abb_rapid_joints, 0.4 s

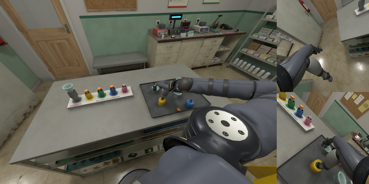R joints 85 115 -105 134 41 -36 52, 371 -455 108, 18 -2 -98, 97 -15 18, 65, tips 15 7 124, 24 86 125, 7 87 125, -10 40 66, -21 39 60. L joints -29 68 73 118 85 -98 7, 349 505 296, 0 0 -100, -100 0 0, 96, tips 15 12 123, 21 -106 124, 4 -106 125, -13 -107 122, -28 -104 102. Torso joints 725. Base. Head -41 45. Camera 112 -53 580, 54 -46 -70, -65 -76 0
T_ROB_R: MoveAbsJ [84.6,115.2,-105.5,133.5,40.7,-35.7,51.9], vmax, fine, tool0;
T_ROB_R: g_MoveTo 64.7;
T_ROB_R: Set_thumb [15.3,6.8,124.2];
T_ROB_R: Set_index [24.1,86.4,125.0];
T_ROB_R: Set_middle [6.9,86.8,125.0];
T_ROB_R: Set_ring [-9.8,40.0,66.2];
T_ROB_R: Set_little [-21.1,38.6,59.9];
T_ROB_L: MoveAbsJ [-29.4,68.4,72.6,117.8,84.7,-98.1,7.1], vmax, fine, tool0;
T_ROB_L: g_MoveTo 96.0;
T_ROB_L: Set_thumb [15.0,12.0,123.1];
T_ROB_L: Set_index [21.1,-105.7,124.2];
T_ROB_L: Set_middle [4.0,-106.2,125.3];
T_ROB_L: Set_ring [-12.6,-106.9,121.5];
T_ROB_L: Set_little [-28.2,-104.4,102.2];
Set_torso [725.4];
Set_base [0.0,0.0,0.0];
Set_head [-40.6,44.7];

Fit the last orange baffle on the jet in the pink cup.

T_ROB_R: MoveAbsJ [67.4,128.6,-105.5,127.3,48.3,-5.7,34.8], vmax, fine, tool0;
T_ROB_R: g_MoveTo 64.6;
T_ROB_R: Set_thumb [14.6,7.3,123.8];
T_ROB_R: Set_index [24.0,86.4,125.0];
T_ROB_R: Set_middle [6.8,86.9,125.0];
T_ROB_R: Set_ring [-9.9,40.0,66.1];
T_ROB_R: Set_little [-21.8,39.3,59.1];
T_ROB_L: MoveAbsJ [-29.5,68.5,72.4,117.8,84.6,-97.9,7.2], vmax, fine, tool0;
Set_base [0.1,0.0,0.0];
